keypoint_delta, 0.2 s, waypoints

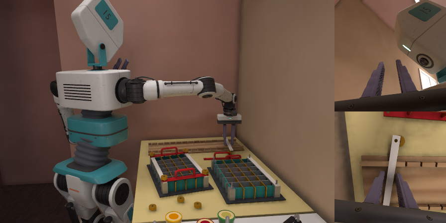R 339 492 1390, 0 100 1, -100 0 7, 29. L -230 17 1352, 50 -74 -44, -76 -14 -63, 30. Base. Camera 1347, -1 21 98, 100 3 0

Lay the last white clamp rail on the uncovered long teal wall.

R501499501469501500526500496 L501501501498499499498499499 B500500500
